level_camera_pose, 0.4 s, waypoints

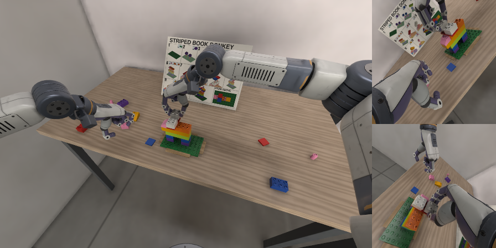R -38 358 409, 0 100 0, -95 0 32, 26, tips 15 26 124, 24 67 125, 7 66 125, -10 43 56, -22 42 51. L -235 405 359, 0 100 0, -62 0 -78, 30, tips 16 -16 107, 16 -78 108, 6 -44 74, -10 -40 66, -21 -39 59. Base. Head -2 46. Camera 1246, 0 71 70, 100 0 0
R491589352500600500405500532026t500500500i500500500m500500500r500500500l500500500 L441601340500600500438500422030t500500500i500500500m500500500r500500500l500500500 B500500500 E500500

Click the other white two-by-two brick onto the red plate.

R490590351500600502405499530011t503530489i498486495m498484494l501500500 L441601340500600500438500422031i500499501r500500499
